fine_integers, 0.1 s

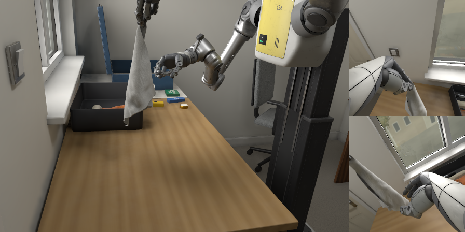R 560 23 308, 40 80 -45, 89 -45 0, 30, tips 15 27 135, 25 74 136, 7 74 135, -11 43 72. L 669 147 502, 23 -39 -89, -87 -49 0, 0, tips 17 -44 135, 21 -54 136, 7 -49 135, -11 -46 60. Base. Camera 791 1065 551, -24 -90 -36, -97 23 5
55958,2290,30751,-19525,-11935,-12006,3043,1469,2727,13456,2545,7384,13557,677,7395,13545,-1067,4346,7151,66870,14739,50204,24600,-14338,5923,0,1731,-4360,13501,2128,-5426,13557,675,-4862,13459,-1106,-4624,6019,0,0,0

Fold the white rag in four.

56339,5086,30434,-20015,-11160,-12605,2789,1466,2906,13455,2546,7339,13557,677,7295,13545,-1069,4345,7160,66863,14759,50205,24602,-14341,5925,0,2103,-7436,12086,2100,-3713,12833,470,-3718,12694,-1102,-4581,6032,0,-3,1
